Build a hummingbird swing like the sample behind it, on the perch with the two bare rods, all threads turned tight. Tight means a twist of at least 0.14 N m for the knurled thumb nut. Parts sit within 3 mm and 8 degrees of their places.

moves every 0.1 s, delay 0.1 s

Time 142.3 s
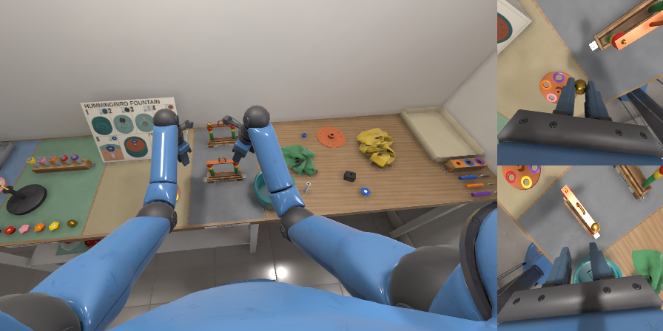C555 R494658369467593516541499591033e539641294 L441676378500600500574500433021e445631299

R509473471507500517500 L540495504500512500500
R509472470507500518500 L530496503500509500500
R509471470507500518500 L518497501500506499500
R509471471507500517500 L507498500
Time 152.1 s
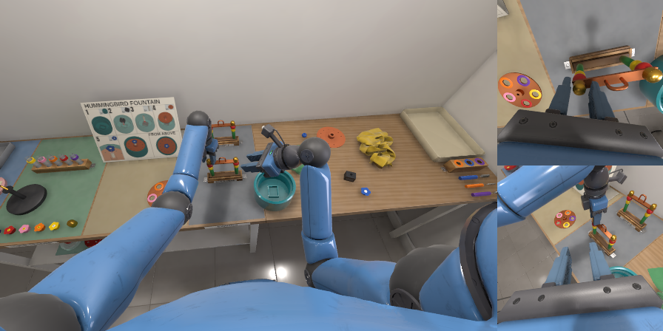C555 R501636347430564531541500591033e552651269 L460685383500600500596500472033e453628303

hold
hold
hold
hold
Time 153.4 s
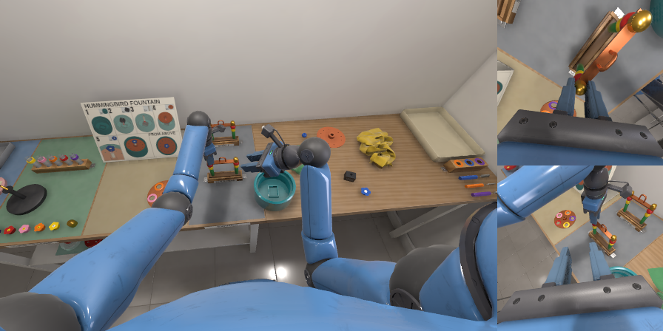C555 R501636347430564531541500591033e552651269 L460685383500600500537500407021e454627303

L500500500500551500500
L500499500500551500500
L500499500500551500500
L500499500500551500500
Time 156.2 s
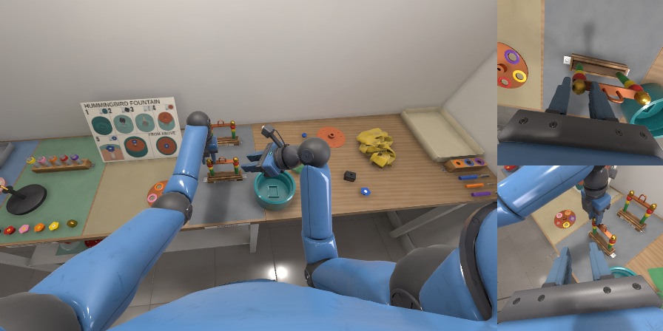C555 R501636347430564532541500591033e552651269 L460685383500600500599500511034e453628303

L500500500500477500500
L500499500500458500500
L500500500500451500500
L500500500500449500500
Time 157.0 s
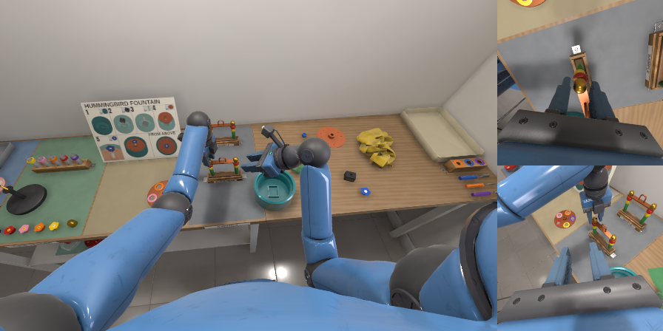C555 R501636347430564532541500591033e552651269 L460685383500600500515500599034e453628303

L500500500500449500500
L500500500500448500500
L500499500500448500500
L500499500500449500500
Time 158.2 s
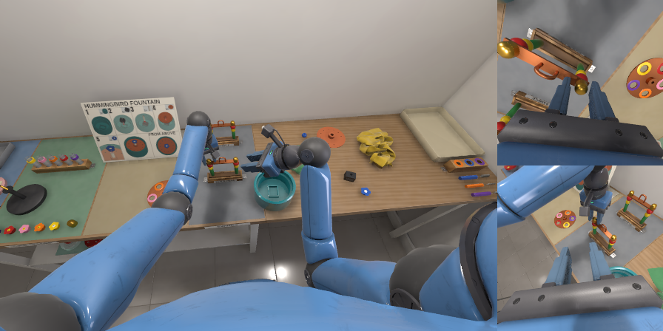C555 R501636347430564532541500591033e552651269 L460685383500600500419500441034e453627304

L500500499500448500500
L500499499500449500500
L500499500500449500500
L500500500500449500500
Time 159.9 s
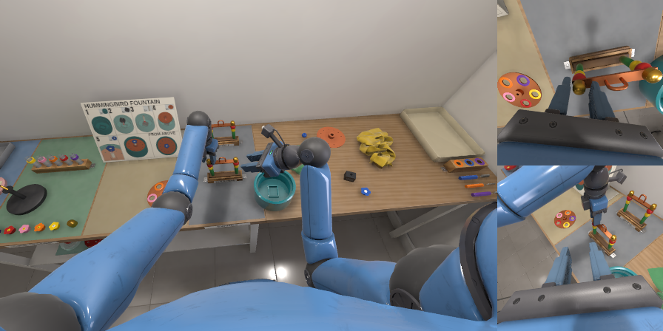C555 R501636347430564532541500591033e552651269 L460685383500600500596500472030e453627304

hold
hold
hold
hold
L501500499500522500500
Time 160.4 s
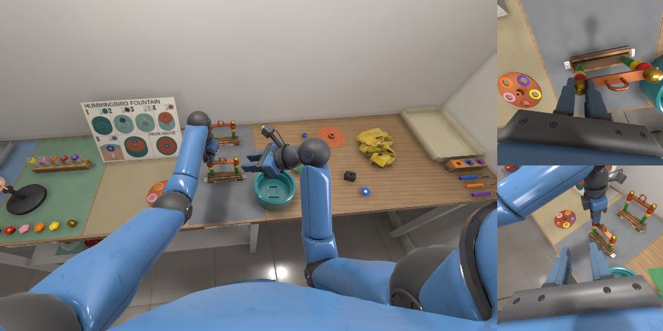C555 R501636347430564532541500591033e552651269 L460685383500600500596500472021e454627304

L501500499500544500500
L500500499500551500500
L500500500500551500500
L500500500500551500500
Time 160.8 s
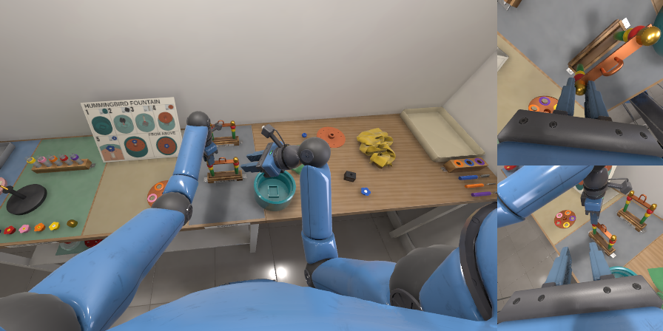C555 R501636347430564532541500591033e552651269 L460685383500600500554500416021e453628303

L500500500500551500500
L500500500500551500500
L500500500500551500500
L500500500500552500500
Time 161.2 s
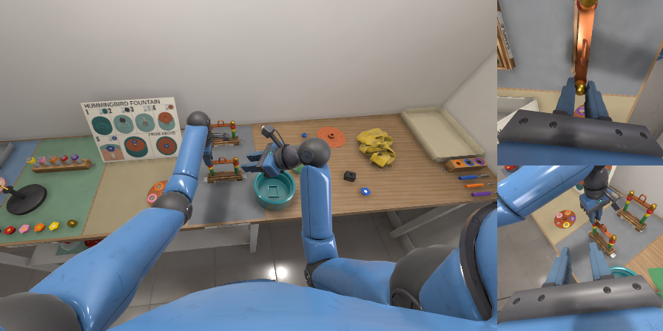C555 R501636347430564532541500591033e552651269 L460685383500600500479500402021e453627304

L500500500500552500500
L500500500500551500500
L500500500501551500500
L501500501501551500500
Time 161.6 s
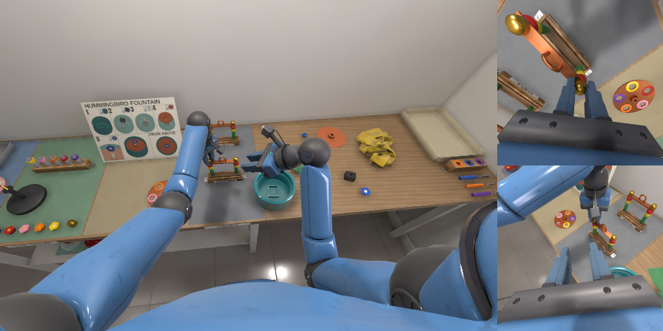C555 R501636347430564532541500591033e552651269 L460685383500600500416500446021e453628304

L501500501500551500500
L501500501500551500500
L501500500500552499500
L501500500500552500500
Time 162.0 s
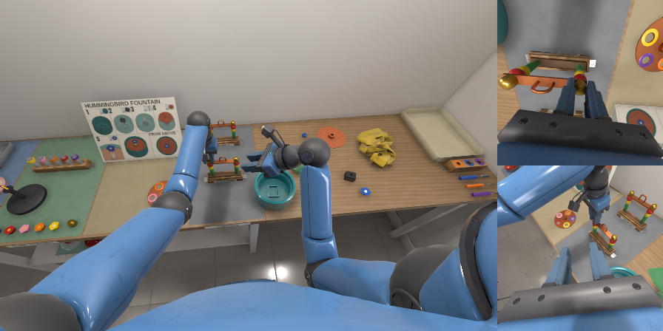C555 R501636347430564532541500591033e553651269 L460685383500600500402500521021e454627304

L502500500500551500500
L502500500500551500500
L502501500500552500500
L502501500500552499500
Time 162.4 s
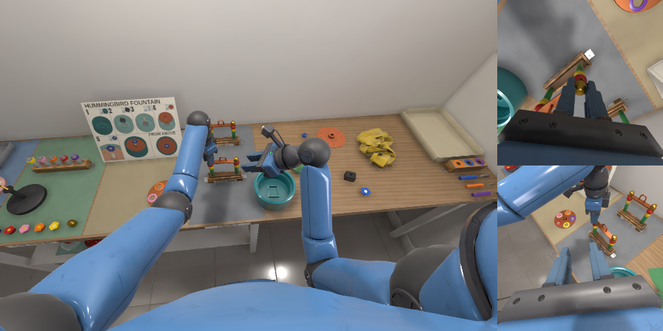C555 R501636347430564532541500591033e553651269 L460685383500600500446500584021e454627304

L502501500500551499500
L502501500500551500500
L502501500500552500500
L502501500500552499500
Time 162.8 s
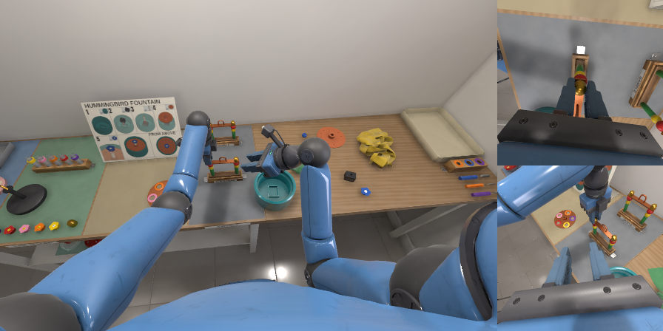C555 R501636347430564532541500591033e553651269 L460685383500600500521500598021e454627304

L502501499500551499500
L502501499500551500500
L502500500500551500500
L502501500500552499500
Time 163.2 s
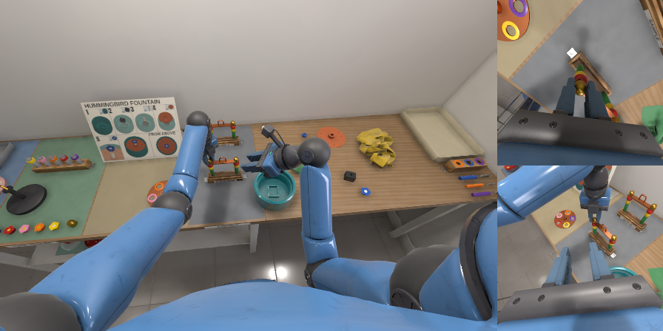C555 R501636347430564532541500591033e553651269 L460685383500600500583501555021e454627304

L502501500500548499513
L502500500500530499500
hold
hold
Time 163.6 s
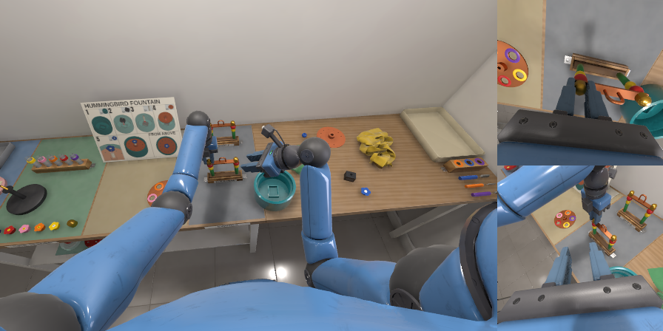C555 R501636347430564532541500591033e553651269 L460685383500600500599500512021e454627304

hold
L500500499501500500500
L499500499501496500500
L500500500500478500500
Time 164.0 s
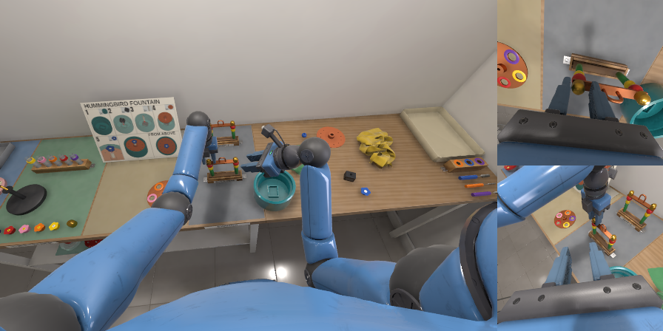C555 R501636347430564532541500591033e552651269 L460685383500600500599500514034e453628303

L500499500500459500500
L500500500500450500500
L500500500500449500500
L500499500500449500500
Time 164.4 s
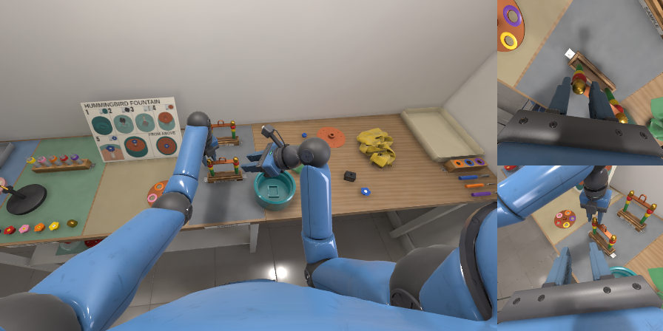C555 R501636347430564532541500591033e552651269 L460685383500600500567500574034e453627303

L500499499500449500500
L500500499500449500500
L500500500500449500500
L500500500500449500500
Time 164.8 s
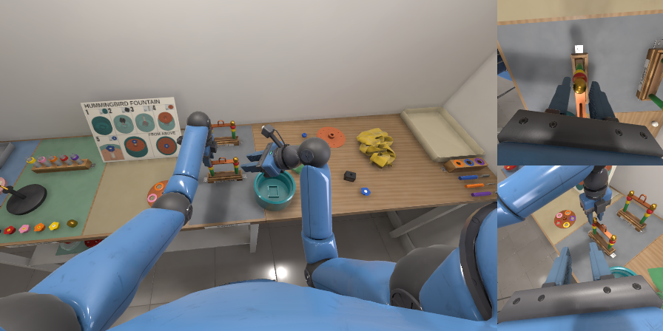C555 R501636347430564532541500591033e552651269 L460685383500600500496500600034e454628303

L500500500500448499500
L500500500500448499500
L500499500500449500500
L500499499499449500500
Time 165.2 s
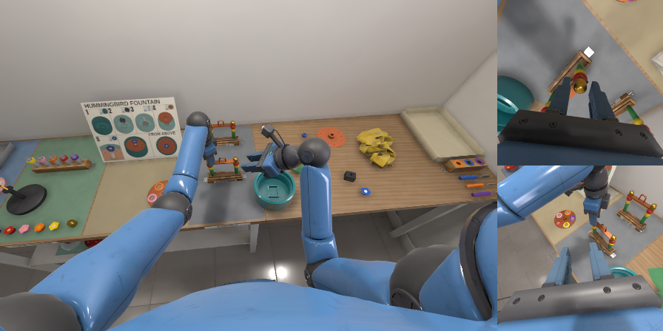C555 R501636347430564531541500591033e552651269 L460685383500600500426500567034e453628303

L500500499500449500500
L500500500500449500500
L500500500500449500500
L500499500500449500500
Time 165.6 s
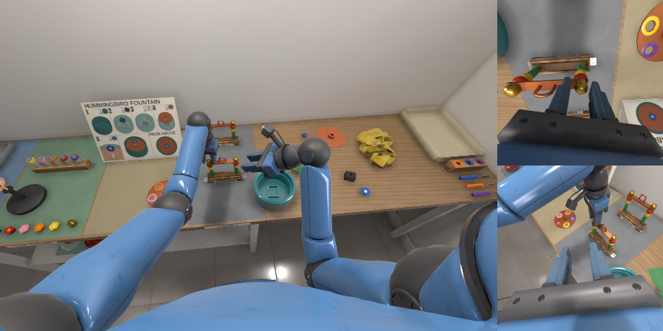C555 R501636347430564532541500591033e552651269 L460685383500600500400500495034e453627304

L500500500500449500500
L500500500500449500500
L500500500500449500500
L500499499500448500500
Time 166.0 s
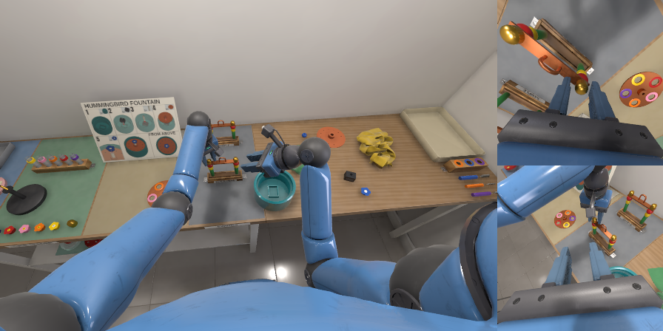C555 R501636347430564532541500591033e552651269 L460685383500600500432500426034e454627304

L500499499500448500500
L500500500500449500500
L500500500500449500500
L500500500500449500500
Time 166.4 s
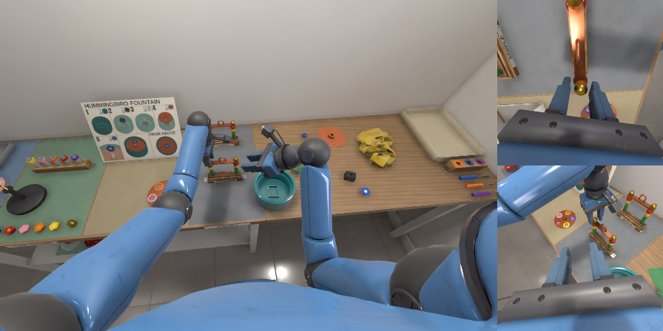C555 R501636347430564532541500591033e552651269 L460685383500600500504500400034e454627304

L500500500501449500500
L500499500501449500500
L500499499500449500500
L500500499500449500500
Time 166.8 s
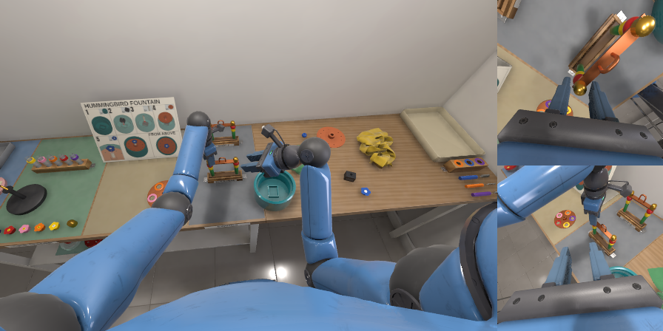C555 R501636347430564532541500591033e552651269 L460685383500600500573500432034e453627304

L500500500500452500500
L500500500500470500500
hold
L500500500500499500500
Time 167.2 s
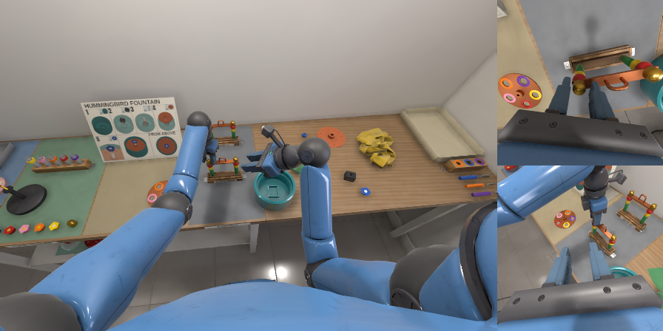C555 R501636347430564532541500591033e552651269 L460685383500600500596500472034e453627304

L500499500500500500467
hold
hold
hold
hold
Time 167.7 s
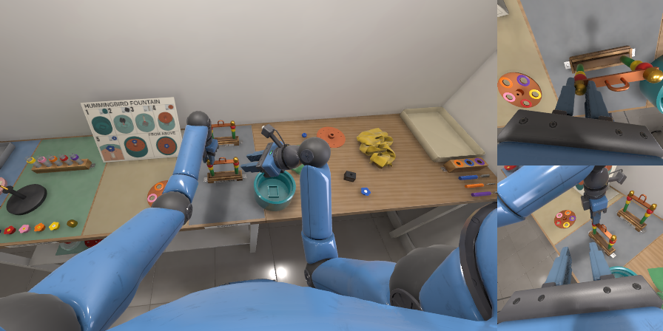C555 R501636347430564532541500591033e552651269 L460685383500600500596500472021e454627304

hold
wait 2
L501500499500522500500
L501500499500544500500
L501500499500551500500
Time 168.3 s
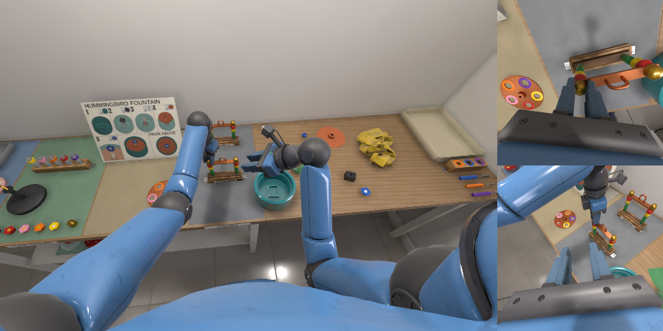C555 R501636347430564532541500591033e552651269 L460685383500600500587500451021e454628303

L501500500500551500500
L500500500500551500500
L500500500500551500500
L500500500500551500500
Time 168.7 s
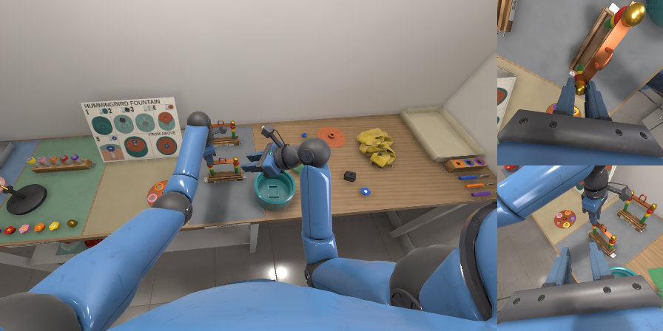C555 R501636347430564532541500591033e552651269 L460685383500600500527500404021e454627304

L500500500500551500500
L500500500500551500500
L500500500500551499500
L500500500500551499500
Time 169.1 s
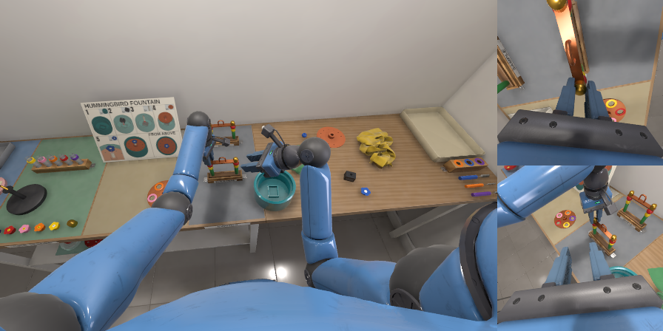C555 R501636347430564532541500591033e552651269 L460685383500600500451500413021e453627304

L501500501501551500500
L501500501501552500500
L501500500500552500500
L501500500500551500500
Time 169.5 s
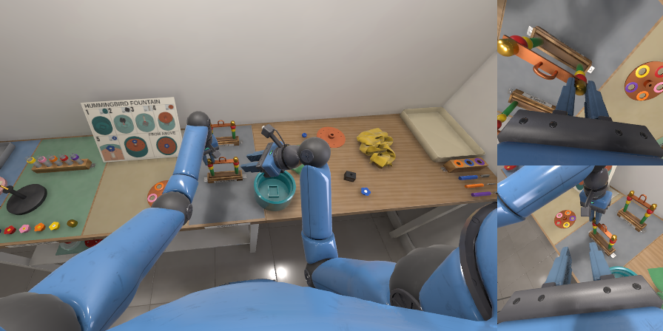C555 R501636347430564532541500591033e553651269 L460685383500600500404500473021e454627304

L501500500500551500500
L501500500500551499500
L502500500500552500500
L502500500500552500500
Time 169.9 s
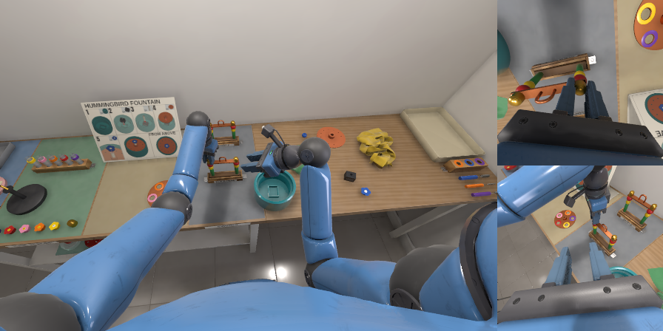C555 R501636347430564532541500591033e553651269 L460685383500600500412500548021e454627304

L502501500500551499500
L502501500500551499500
L502501500500551500500
L503501500500552500500
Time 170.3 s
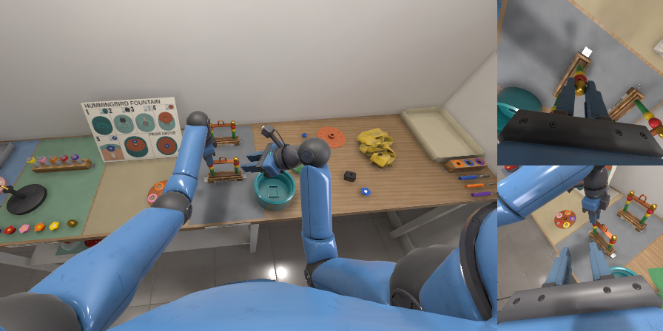C555 R501636347430564532541500591033e553651269 L460685383500600500472500596021e454627304

L503501500500552499500
L503501500500551499500
L502501500500551499500
L502501500500552499500
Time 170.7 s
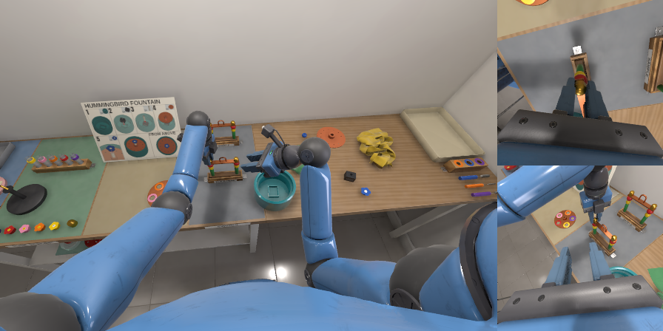C555 R501636347430564532541500591033e553651269 L460685383500600500548500588021e454627304

L502501500501551499500
L502501500501551500500
L502500500500548500512
L502500499500530499500
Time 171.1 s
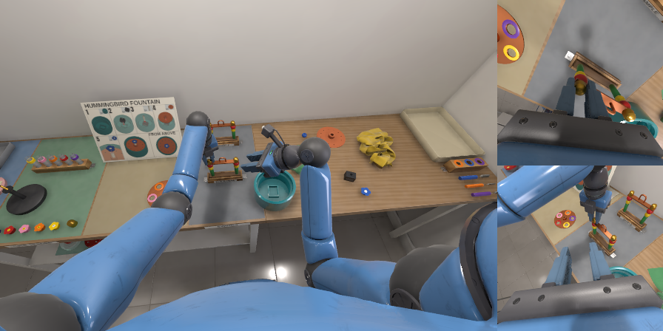C555 R501636347430564532541500591033e553651269 L460685383500600500596500529021e454627304

L502500499500510499500
L501500500
L500500500500496500500
L500500500500478500500
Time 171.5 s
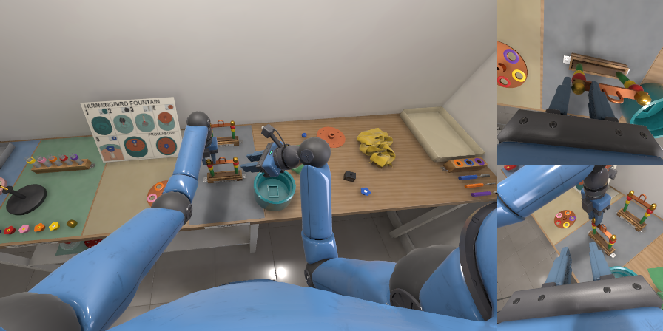C555 R501636347430564531541500591033e552651269 L460685383500600500599500512033e453627304

L500500500500459500500
L500499500500451500500
L500499500500449500500
L500500499500449500500
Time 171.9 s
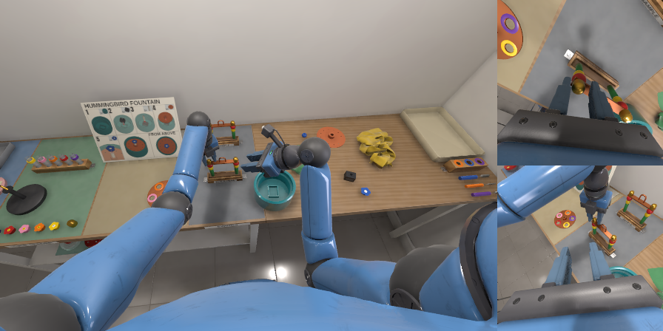C555 R501636347430564532541500591033e552651269 L461685383500600500574500567033e453627304

L500500499500449500500
L500500500500449500500
L500499500500449500500
L500499500500449500500
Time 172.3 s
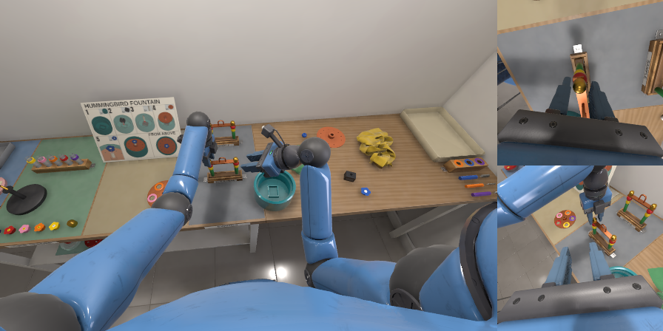C555 R501636347430564532541500591033e552651269 L460685383500600500506500600033e453628303

L500500500499449500500
L500500500499449500500
L500500500500449500500
L500500499500449500500
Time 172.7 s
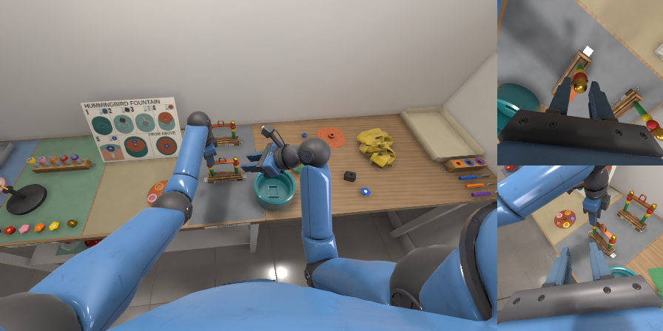C555 R501636347430564532541500591033e552651269 L460685383500600500434500575033e453627304

L500499499500449500500
L500499500500449500500
L500500500500449500500
L500500500500449500500
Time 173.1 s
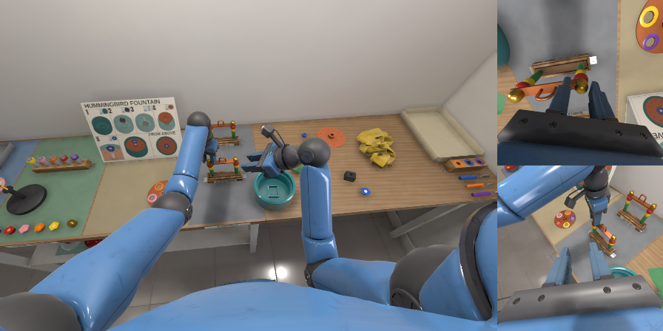C555 R501636347430564532541500591033e552651269 L460685383500600500400500506033e454627304

L500500500500449500500
L500500500500449500500
L500499500500449500500
L500499499500449500500
